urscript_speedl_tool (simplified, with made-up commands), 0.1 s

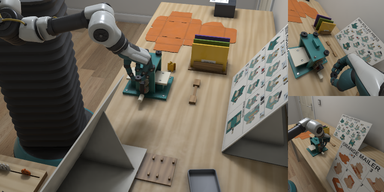R -27 580 860, 0 100 1, 97 0 25, 15, tips 14 31 124, 24 60 125, 6 61 126, -10 43 56, -22 42 51. Base. Camera 720, -1 61 79, 100 1 0

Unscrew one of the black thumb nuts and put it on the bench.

speedl(in_tool([-0.101, -0.009, 0.111, -0.02, 0.04, 1.22]), a=5)
rq_move(255)
set_thumb([0.000, 0.000, 0.000])
set_index([0.000, 0.000, 0.000])
set_middle([0.000, 0.000, 0.000])
set_ring([0.000, 0.000, 0.000])
set_little([0.000, 0.000, 0.000])
set_base([0.000, 0.000, 0.00])
